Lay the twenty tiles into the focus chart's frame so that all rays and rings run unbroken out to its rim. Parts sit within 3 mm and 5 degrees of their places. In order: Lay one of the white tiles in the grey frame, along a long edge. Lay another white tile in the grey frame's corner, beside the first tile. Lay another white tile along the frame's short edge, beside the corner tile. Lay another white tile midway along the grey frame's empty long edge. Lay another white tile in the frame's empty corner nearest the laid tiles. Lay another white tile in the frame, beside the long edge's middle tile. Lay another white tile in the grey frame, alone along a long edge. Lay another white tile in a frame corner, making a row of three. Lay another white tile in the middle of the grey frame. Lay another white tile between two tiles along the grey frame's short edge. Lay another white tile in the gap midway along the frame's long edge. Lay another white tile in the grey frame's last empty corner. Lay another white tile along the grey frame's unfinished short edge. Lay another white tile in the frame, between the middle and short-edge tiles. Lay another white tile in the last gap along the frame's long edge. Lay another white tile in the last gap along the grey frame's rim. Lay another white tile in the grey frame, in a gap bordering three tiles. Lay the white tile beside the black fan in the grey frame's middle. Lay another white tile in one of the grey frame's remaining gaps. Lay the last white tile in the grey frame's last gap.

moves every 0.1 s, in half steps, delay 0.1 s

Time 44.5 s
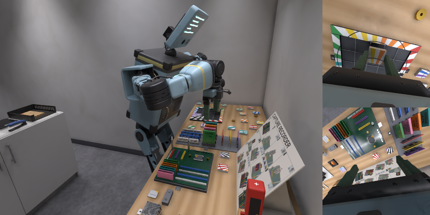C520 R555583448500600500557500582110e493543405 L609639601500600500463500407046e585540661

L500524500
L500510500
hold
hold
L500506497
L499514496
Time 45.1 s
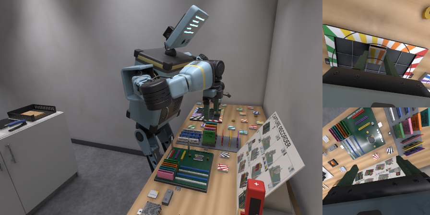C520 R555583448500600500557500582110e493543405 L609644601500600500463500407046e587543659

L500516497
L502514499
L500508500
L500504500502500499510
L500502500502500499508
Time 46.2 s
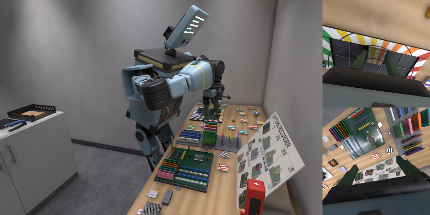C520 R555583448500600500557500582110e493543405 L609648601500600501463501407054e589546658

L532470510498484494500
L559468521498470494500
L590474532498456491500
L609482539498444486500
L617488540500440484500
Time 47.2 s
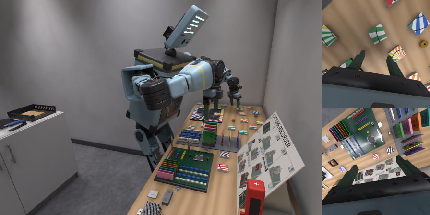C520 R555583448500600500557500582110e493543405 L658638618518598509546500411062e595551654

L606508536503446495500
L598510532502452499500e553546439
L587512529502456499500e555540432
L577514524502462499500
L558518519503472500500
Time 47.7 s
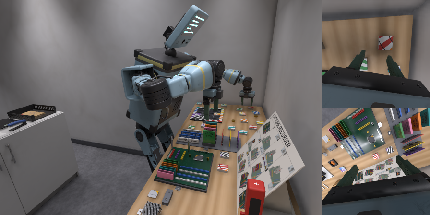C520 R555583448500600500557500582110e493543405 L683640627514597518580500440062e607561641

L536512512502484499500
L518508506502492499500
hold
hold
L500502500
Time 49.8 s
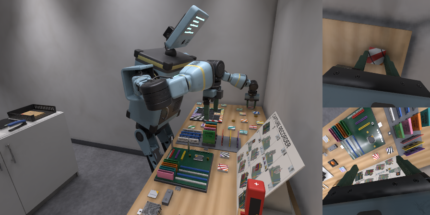C520 R555583448500600500557500582110e493543405 L692648630511597522589500454046e614569628

L448460473500474500500
L420466458500460500500
L397478446500448503500
L386488439500442503500
L382492435498438501500
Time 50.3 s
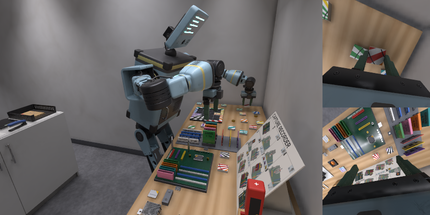C520 R555583448500600500557500582110e493543405 L676639621505597524598499481046e607562640

L381496433498438501500
L381498436500438503500
L382500435500438503500
L381502433498438501500
L382506435498438501500
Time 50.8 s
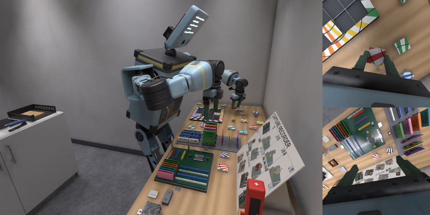C520 R555583448500600500557500582110e493543405 L643638602492597522592499538046e602558647

L381508433500438503500
L381512433500438503500e505506493
L385516435498438501500
L403518443498448501500
L423522458498460501500
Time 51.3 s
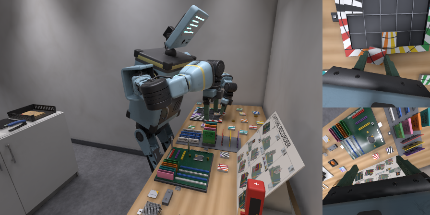C520 R555583448500600500557500582110e493543405 L609640583480597513551499586046e603561646

L454520473498476501500
L477516485498488501500
L492508494500494500500
hold
L500500500
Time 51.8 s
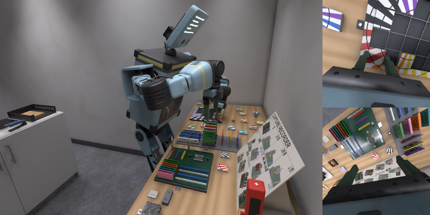C520 R555583448500600500557500582110e493543405 L599644578478597509536500593046e603563644

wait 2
L500508500
L500514500
L500514500
L500510500
L500508500
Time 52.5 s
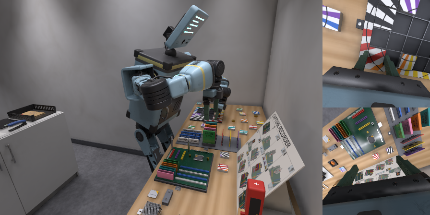C520 R555583448500600500557500582110e493543405 L599646578478597509536500593046e603564644

L500504500500500500510
L500502500500500500508
hold
hold
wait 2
L502490499499498498500
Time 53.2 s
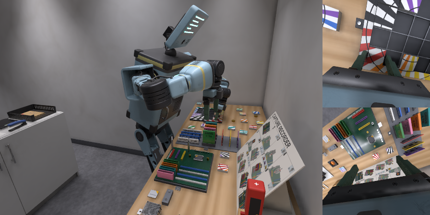C520 R555583448500600500557500582110e493543405 L599648578478597509536500593054e603565644

L506480498499494498508
L528472490499482496500
L554472480498466491500
L578476471498450488500
L595482464500438487500
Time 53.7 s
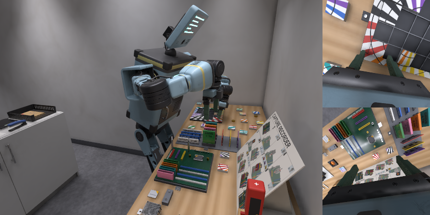C520 R555583448500600500557500582110e493543405 L606642575481598505523500597062e603563644

L603488461500434487500
L606492461501434486500e526512465
L606496461503432485500
L604498459506432485500
L603502461507432489500
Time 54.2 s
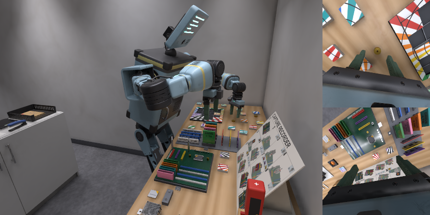C520 R555583448500600500557500582110e493543405 L634639565494600497461500592062e609566636

L606506461505434493500
L604510462503434495500
L601512462502434496500e528518419
L582516467500446500500
L563518476500460500500
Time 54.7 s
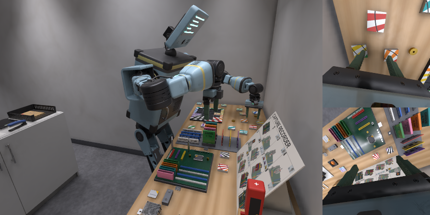C520 R555583448500600500557500582110e493543405 L662641554500600500413500550062e618573616

L538518486500474497500
L520512493500488497500
L509506498
L502502499500500500500
L500502500
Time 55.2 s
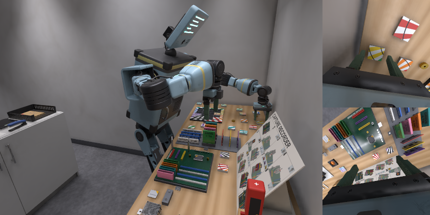C520 R555583448500600500557500582110e493543405 L672644551500600500405500530062e620576605

hold
hold
hold
L501510502
L501518502500498497500
L500520500
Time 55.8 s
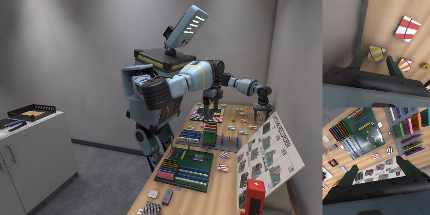C520 R555583448500600500557500582110e493543405 L673646551500600500404500530062e620576605

L498518501
L498512501
L500506500500500500475
hold
hold
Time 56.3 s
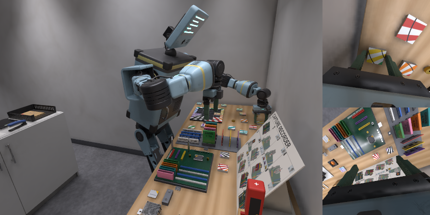C520 R555583448500600500557500582110e493543405 L672649551501600500404501529049e619578605

hold
L500498500
L500488500
L497478503
L484464516
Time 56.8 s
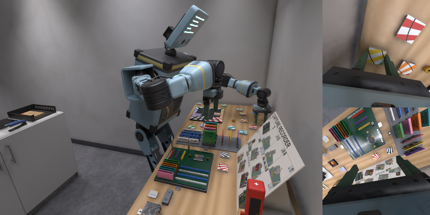C520 R555583448500600500557500582110e493543405 L672648551501600500404501529046e619577605

L467456536500502500500
L442462562e481470592
L422476581500502503500e467464609
L413488592500504503500e455460611
L413492592
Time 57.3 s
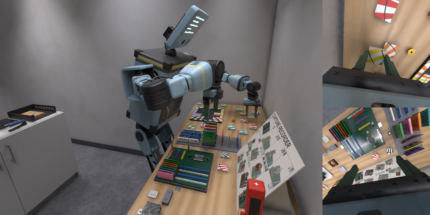C520 R555583448500600500557500582110e493543405 L658639566501600500405501531046e615571625

L411498593501504502500
L411500593
L411504590500502503500
L411508590500504503500
L413510592
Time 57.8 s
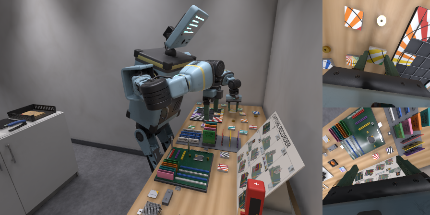C520 R555583448500600500557500582110e493543405 L634638591501600500406501534046e599555650

L417514588500504500500
L430518572e448444531
L447518555
L469514534
L484512519
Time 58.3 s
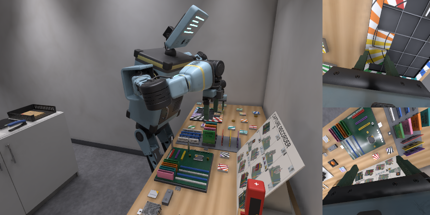C520 R555583448500600500557500582110e493543405 L615642611501600500407501536046e584538661

hold
L498502501
hold
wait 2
L502508499498502501500
L502516499
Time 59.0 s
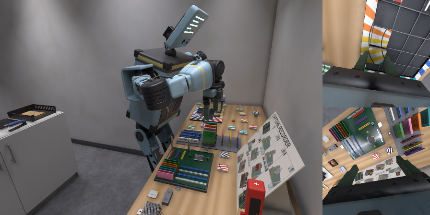C520 R555583448500600500557500582110e493543405 L613643612501600500407501536046e583537661

L500518500
L500516500
L500510500
L500506500500500500510
L500502500500500500508
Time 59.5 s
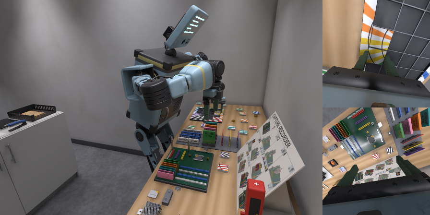C520 R555583448500600500557500582110e493543405 L613647612500600500407500537046e585539660

hold
hold
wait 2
L502490499
L509478498500504500508
L535470494500518500500
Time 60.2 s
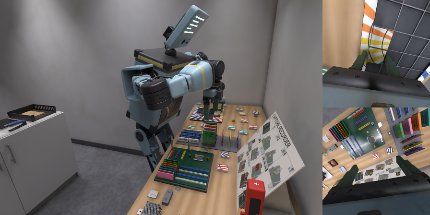C520 R555583448500600500557500582110e493543405 L614646612500600500407500537054e585539660

L565468490500532500500
L598474483500546500500
L620484478500558500500
L628490475500564500500
L631494476500566500500
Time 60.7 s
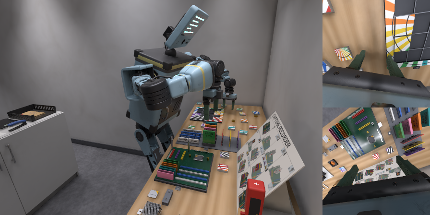C520 R555583448500600500557500582110e493543405 L642639607500600500434500575062e593548655

L630498477502564499500
L627502477502564499500
L621508479500560497500
L614512480500556497500e558548414
L601514483502550499500
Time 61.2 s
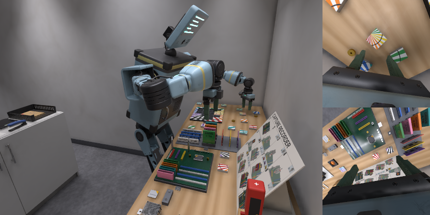C520 R555583448500600500557500582110e493543405 L672640602499600499481501598062e606564641

L586514485503542497500
L558516491502528496500
L529518497500514497500
L510514502502506499500
L504506502
